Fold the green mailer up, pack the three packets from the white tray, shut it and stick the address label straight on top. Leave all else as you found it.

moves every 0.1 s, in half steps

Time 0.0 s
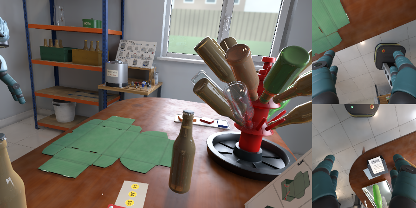C517 R350520295500600500562500579112t519434631i519566631m481566631r481434631e275466276 L393546385500600500438500421112t519566631i519434631m481434631r481566631e351504448

R497498499 L497498499
B500502501
B502506502
R496500502 B504512505
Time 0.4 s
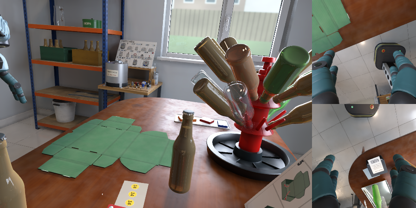C517 R351519296500600500561500579112t519434631i519566631m481566631r481434631e276466277 L393546386500600500439500421112t519566631i519434631m481434631r481566631e352504449

B505519507
B506525510
B508531512
B510537515
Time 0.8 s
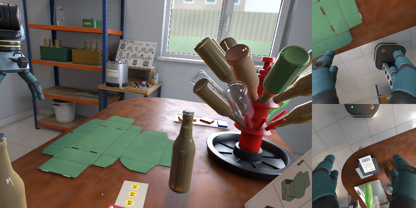C517 R362520307500600500559500581112t519434631i519566631m481566631r481434631e287466284 L402546398500600500441500419112t519566631i519434631m481434631r481566631e358504458

B511542516
B512546518
B513551520
B514555522
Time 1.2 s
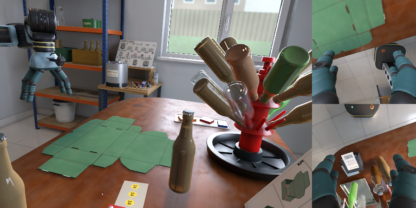C517 R382520326500600500554500584112t519434631i519566631m481566631r481434631e307466298 L417546419500600500446500416112t519566631i519434631m481434631r481566631e368504475

B514558523
B515561524
B516563525
B516565525
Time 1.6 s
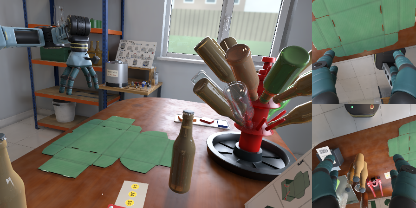C517 R405520352500600500548500588112t519434631i519566631m481566631r481434631e332466318 L433546447500600500452500412112t519566631i519434631m481434631r481566631e381504500

B516566526
B516566526
B516565526
B516565525
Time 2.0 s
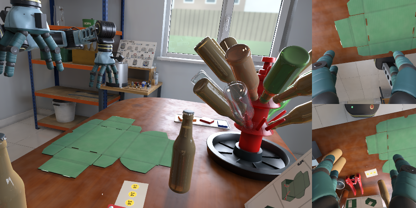C517 R428520382500600500541500591112t519434631i519566631m481566631r481434631e357466343 L449546479500600500459500409112t519566631i519434631m481434631r481566631e392504527

B516564525
B516561524
B515558523
B514555522
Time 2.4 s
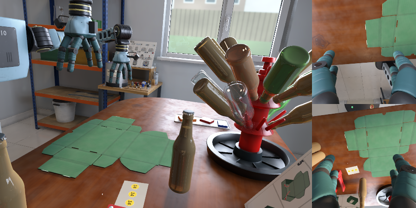C517 R447520411500600500535500594112t519434631i519566631m481566631r481434631e380466367 L461546509500600500465500406112t519566631i519434631m481434631r481566631e401504554

B513552521
B512547519
B511542517
B509537514
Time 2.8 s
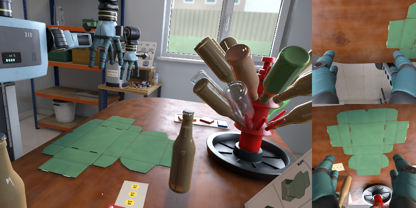C517 R460520434500600500530500596112t519434631i519566631m481566631r481434631e396466387 L469546533500600500471500404112t519566631i519434631m481434631r481566631e407504575

B508532512
B507526510
B506520508
B504514505
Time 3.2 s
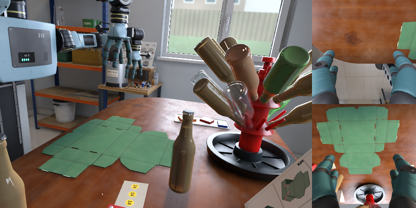C517 R467520446500600500527500596112t519434631i519566631m481566631r481434631e404466399 L472546545500600500473500404112t519566631i519434631m481434631r481566631e410504587

B502507503
hold
R495498496
hold
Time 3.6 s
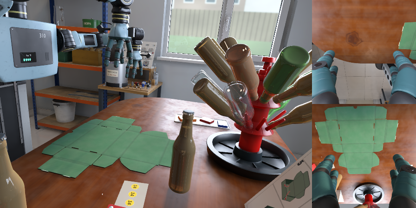C517 R467520447500600500527500596112t519434631i519566631m481566631r481434631e406466401 L472546546500600500473500404112t519566631i519434631m481434631r481566631e410504589

hold
hold
hold
hold
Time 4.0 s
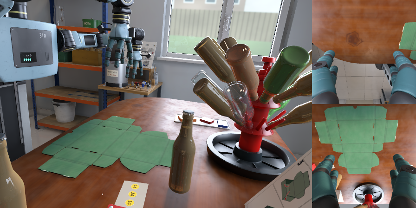C517 R467520447500600500527500596112t519434631i519566631m481566631r481434631e406466401 L473546547500600500473500404112t519566631i519434631m481434631r481566631e410504589

hold
hold
hold
hold
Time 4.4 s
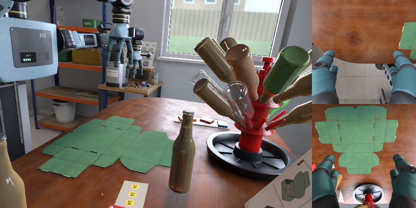C517 R467520447500600500527500596112t519434631i519566631m481566631r481434631e406466401 L473546546500600500473500404112t519566631i519434631m481434631r481566631e410504589

hold
hold
hold
hold
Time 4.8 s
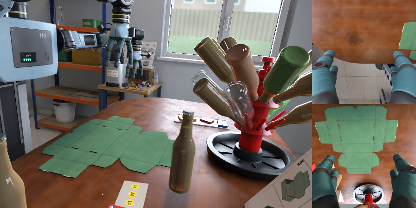C517 R467520447500600500527500596112t519434631i519566631m481566631r481434631e406466401 L473546546500600500473500404112t519566631i519434631m481434631r481566631e410504589

hold
hold
hold
hold
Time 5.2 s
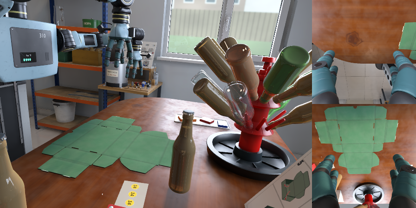C517 R467520447500600500527500596112t519434631i519566631m481566631r481434631e406466401 L473546546500600500473500404112t519566631i519434631m481434631r481566631e410504589

hold
hold
hold
hold
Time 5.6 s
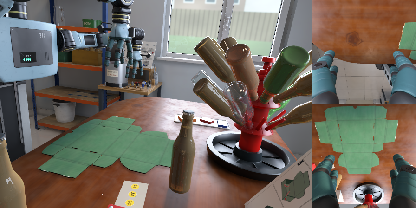C517 R467520447500600500527500596112t519434631i519566631m481566631r481434631e406466401 L473546546500600500473500404112t519566631i519434631m481434631r481566631e410504589

hold
hold
hold
R486520482505478493500 L509510457494496501500
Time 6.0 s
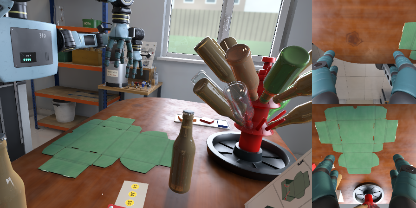C517 R467520447500600500526500596112t519434631i519566631m481566631r481434631e406466401 L473546546500600500474500404112t519566631i519434631m481434631r481566631e410504589

R476542467512456485500 L519520416488494502500
R469560453516440478500 L528530380483492502500
R465566446518434475500 L530532367481490503500
R463566447518432475500 L531534364479490504500
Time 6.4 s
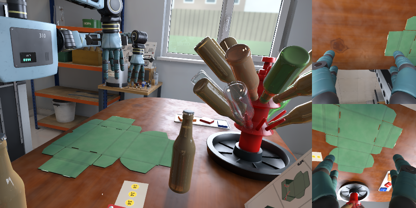C517 R463529440510599510494491599112t519434631i519566631m481566631r481434631e402467386 L477551528498600491478491403112t519566631i519434631m481434631r481566631e419502584

R463566450518430475500 L532534366479490502500
R463566451518430475500 L530534367479490502500e571490441
R465568450517430476500 L531534364479490502500
R464568449517430476500 L531534364479488502500
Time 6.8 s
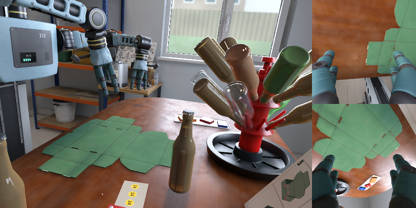C517 R459539434517596523459485590112t519434631i519566631m481566631r481434631e394475368 L482556509497598482483481403112t519566631i519434631m481434631r481566631e431500575

R466566448517432476500 L531534364477488503500
R466566448518432475500 L532534366478488500500
R466568448518432475500 L530532372478490500500
R466568448518430475500 L522524408
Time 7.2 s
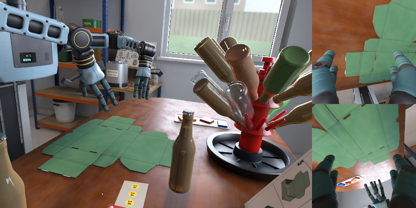C517 R453551425517589542423486562112t519434631i519566631m481566631r481434631e386488355 L488562485496595469490469406112t519566631i519434631m481434631r481566631e441502563

R468564451517434476500 L511514447491496500500
R477546465511452483500
hold
R495508494
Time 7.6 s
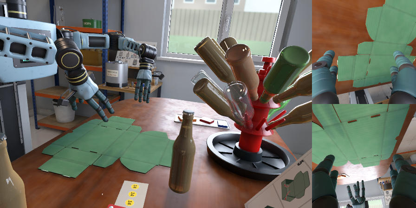C517 R450558419514585551409491540112t519434631i519566631m481566631r481434631e379498350 L489563481497594467491466406112t519566631i519434631m481434631r481566631e443503559

hold
hold
hold
hold
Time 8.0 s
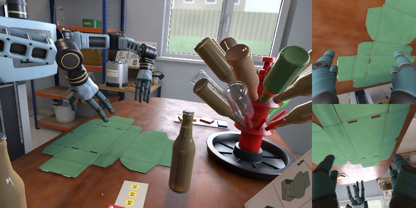C517 R450558419513585551409491539112t519434631i519566631m481566631r481434631e379498350 L489563481497594466491466406112t519566631i519434631m481434631r481566631e443503559

hold
R496498502 L496496502
hold
hold
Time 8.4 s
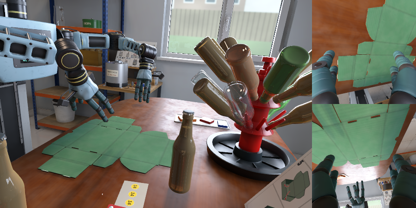C517 R449558420513585551409491539112t519434631i519566631m481566631r481434631e379498350 L489563481497594466491466406112t519566631i519434631m481434631r481566631e443503559

hold
hold
R517518511503496496500t500503501i500495502m500495502r500505502 L513536477491504500500t500488500i500512500m500512500r500488500
R536538522505494493500t500516504i500476505m500476505r500524505 L531572455483508502500
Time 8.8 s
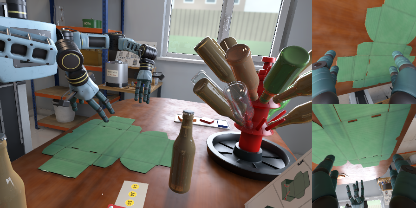C517 R450559420514584552408491538112t519435632i519564632m481564632r481436632e379498350 L490565479496593465490464407105t519560632i519439632m481439632r481561632e443503559

R554556530507492492500t500505502i500492503m500492503r500508503e560522529 L546604436475510504500t500489500i500511500m500511500r500489500
R561562531506492490500t500518503i500472503m500472503r500528503 L552612430472512503500t500489499i500510499m500510499r500490499
R562564533508490489500t500499499i500500499m500500499r500500499 L547606435474510502500t500489499i500511500m500511500r500489500
R560562534508490489500t500514501i500478500m500478500r500522500 L538592444478508500500t500489494i500511496m500511496r500489496
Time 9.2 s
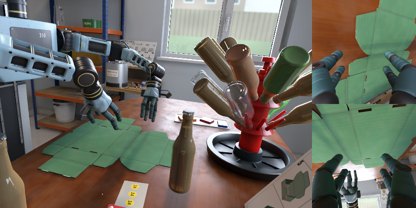C517 R461569425514581556406494533081t519448634i519545636m481545636r481455636e389502355 L498583468490587452486451414078t519546631i519452631m481452631r481548631e448514547

R559562535508490489500t500495498i500508498m500508498r500492498 L524562463486504498500t500486486i500512489m500512489r500488489
R560562534507492487500t500490497i500517496m500517496r500483496 L512532480492502497500t500484482i500515484m500515484r500485484
R560562534507492487500 Lt500487486i500515484m500515484r500485484
R557562531508492489500i500515496m500515496r500485496 Lt500491490i500512487m500512487r500488487
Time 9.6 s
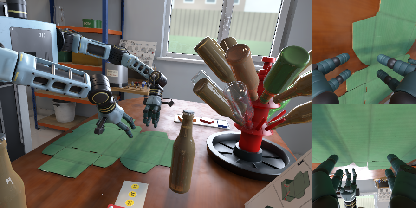C517 R471580431516578560404498527102t519440632i519558633m481558633r481442633e398510361 L500588464490585448484447416044t519529613i519469616m481469616r481531616e449520540

R542554523 Lt500497496i500508491m500508491r500492491
R523546513 Lt500497497i500503496m500503496r500497496
R507536505 Lt500499499i500502498m500502498r500498498
R500532500 Lt500496498i500505498m500505498r500495498
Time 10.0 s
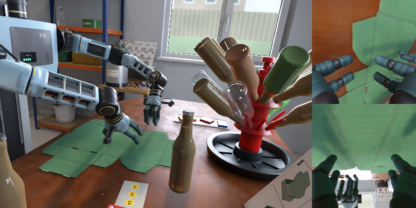C517 R475587433516576562403499526107t519439631i519562631m481562631r481438631e402517367 L500589464490585448484447416035t519525609i519474610m481474610r481526610e449520540

R497528499499500498500 Lt500499500i500501500m500501500r500499500
R497524499 Lt500500501i500500499m500500499r500500499
R497516499 Lt500502501i500499500m500499500r500501500
Li500499500m500499500r500501500
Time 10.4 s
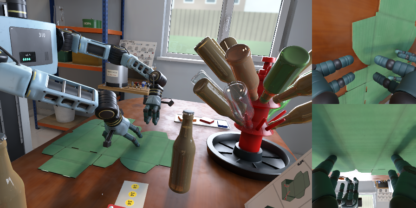C517 R475589433516576562403500526108t518438631i519562631m481562631r481438631e402519367 L500588465490585448484447417033t519525610i519475609m481475609r481525609e449520540

hold
hold
hold
Rt502500500
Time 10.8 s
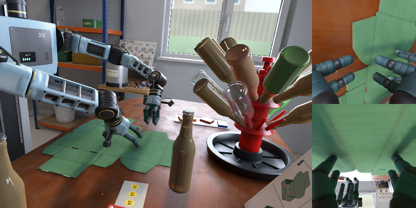C517 R475589433517577562403500526108t517438631i519562631m481562631r481438631e402519367 L500588465490585448484447417034t519525610i519475609m481475609r481525609e449521540

L501500497
Ri500499501 L503500496
hold
hold
